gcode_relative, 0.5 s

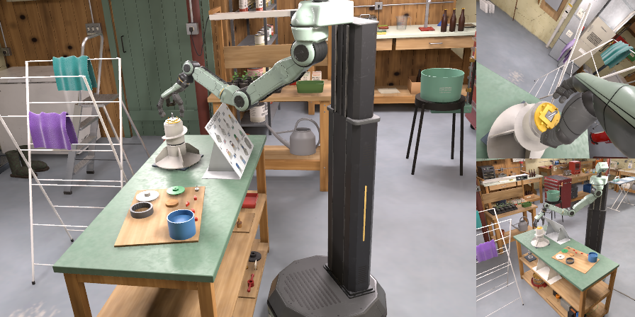R 570 -585 267, 1 0 -100, 85 -53 0, 82, tips 19 5 149, 31 106 150, 8 106 150, -13 49 79. Base. Camera 888 1737 982, -25 -89 -39, -95 30 -7

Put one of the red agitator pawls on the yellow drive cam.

G91 G1 X0.0 Y-0.3 Z31.1 A0.0 B0.0 C0.0 S81.4
M100 (thumb) 0.9 1.1 0.0
